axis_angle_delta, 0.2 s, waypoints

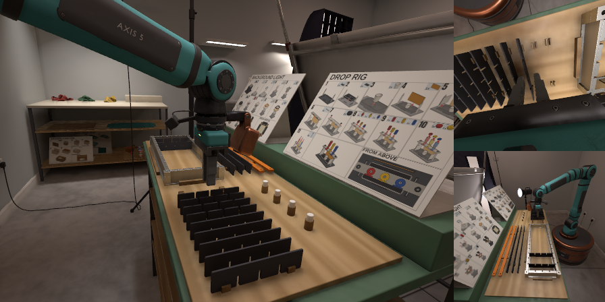R 568 112 77, 0 1 -100, 18 98 1, 20. Camera 314 -360 299, 52 81 -27, 85 -53 5

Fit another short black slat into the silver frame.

position: 0.0 -0.7 -0.7; rotation: -0.93 -0.35 0.12 0.5
